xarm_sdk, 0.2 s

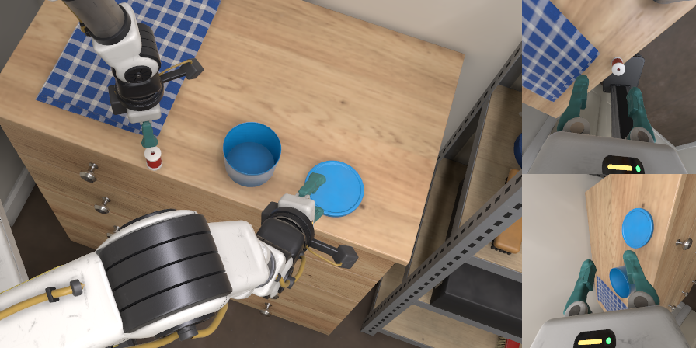R 565 -87 154, 71 45 -54, -23 -58 -78, 40. L 387 148 122, 0 0 -100, -22 -98 0, 56. Camera 275 -356 1078, 23 33 -91, 90 -43 7
right.set_servo_cartesian([564.5, -87.1, 153.8, -124.7, -17.6, -45.8])
right.set_gripper_position(475)
left.set_servo_cartesian([387.4, 148.3, 122.5, -179.8, 0.0, -12.7])
left.set_gripper_position(661)

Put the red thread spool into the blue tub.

right.set_servo_cartesian([581.9, -85.9, 139.6, -117.1, -10.2, -46.1])
left.set_servo_cartesian([385.4, 138.2, 96.7, -179.8, 0.0, -13.7])
